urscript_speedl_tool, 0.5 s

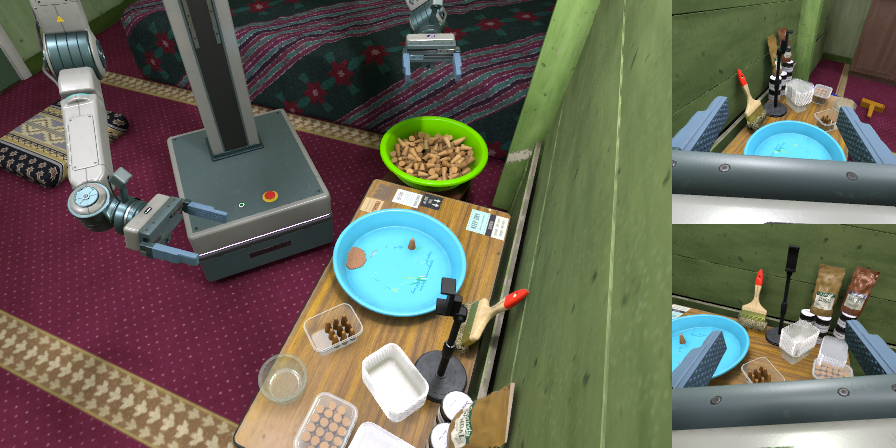R -253 587 488, 96 15 -23, -19 -23 -95, 110. L 192 544 905, -5 14 -99, -100 -1 5, 100. Camera 927, -4 76 65, 100 5 0

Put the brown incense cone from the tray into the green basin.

speedl(in_tool([0.018, 0.065, 0.069, -0.27, -0.43, 0.30]), a=5) # right
rq_move(0) # right
speedl(in_tool([0.016, -0.031, 0.186, 0.04, -0.34, -0.02]), a=5) # left
rq_move(52) # left
